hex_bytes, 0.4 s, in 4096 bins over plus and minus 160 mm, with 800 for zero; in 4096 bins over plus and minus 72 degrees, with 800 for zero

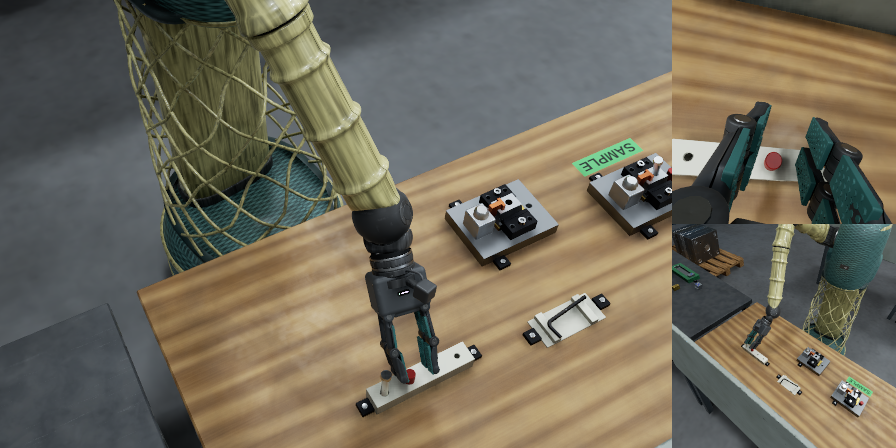R 115 1028 530, 21 74 -64, -95 1 -31, 36. Base. Camera 1123, 0 79 61, 100 0 0

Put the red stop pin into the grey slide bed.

70D8019277F67FB7FABBC800800800
